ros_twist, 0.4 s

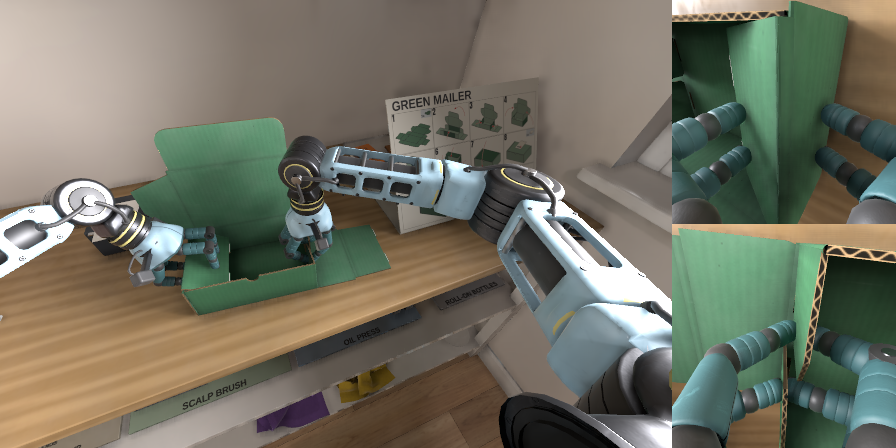R 504 -119 31, 3 0 -100, 0 100 0, 0, tips 19 4 127, 19 16 123, -19 6 107, -19 -6 106. L 527 89 44, -5 -51 -86, 9 85 -51, 49, tips 19 32 116, 19 -33 116, -19 -32 116, -19 32 115. Base. Camera 128 -29 493, 66 -26 -71, -36 -93 0

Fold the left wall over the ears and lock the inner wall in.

right_twist: {linear: {x: 0.000, y: 0.000, z: 0.000}, angular: {x: 0.00, y: 0.00, z: 0.00}}
right_gripper: {position: 0.000}
right_thumb: {thumb_x: 0.000, thumb_y: 0.000, thumb_z: 0.000}
right_index: {index_x: 0.000, index_y: 0.000, index_z: 0.000}
right_middle: {middle_x: 0.000, middle_y: 0.000, middle_z: 0.000}
right_ring: {ring_x: 0.000, ring_y: 0.000, ring_z: 0.000}
left_twist: {linear: {x: -0.003, y: 0.001, z: -0.023}, angular: {x: 0.27, y: -0.03, z: 0.00}}
left_gripper: {position: 0.038}
left_thumb: {thumb_x: 0.001, thumb_y: -0.011, thumb_z: -0.003}
left_index: {index_x: 0.000, index_y: 0.014, index_z: -0.003}
left_middle: {middle_x: 0.000, middle_y: 0.017, middle_z: -0.006}
left_ring: {ring_x: 0.000, ring_y: -0.013, ring_z: -0.004}
cmd_vel: {linear: {x: 0.000, y: 0.000}, angular: {z: 0.000}}
